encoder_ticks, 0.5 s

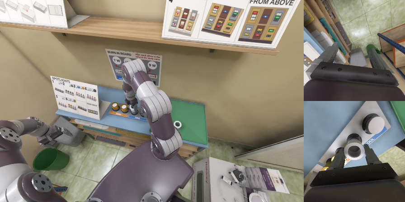R joints 11 34 29 88 1 29 -101, 459 -266 100, 0 1 -100, -100 1 0, 59. L joints 5 44 19 75 0 43 -5, 536 229 129, 0 0 -100, 0 100 0, 94. Torso joints 751. Base. Head -42 53. Camera -1 -50 819, 45 -41 -80, -67 -74 0
2174,2435,2381,3052,2054,2373,900,59,2103,2548,2263,2897,2047,2532,1994,94,751,0,0,2048,1567,2648

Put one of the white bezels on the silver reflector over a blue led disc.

2174,2455,2389,3043,2054,2355,900,51,2103,2548,2263,2897,2047,2532,1994,94,751,0,0,2048,1569,2648
